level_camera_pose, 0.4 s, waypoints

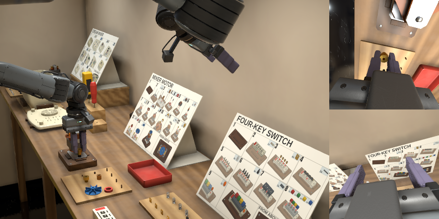R 153 243 1172, 66 65 37, 42 9 -90, 94. L -305 617 1462, 0 100 0, 88 0 48, 19. Base. Camera 720, 0 31 95, 100 0 0
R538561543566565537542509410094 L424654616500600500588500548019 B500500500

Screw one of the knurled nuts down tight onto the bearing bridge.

L419636631499600500552501585009
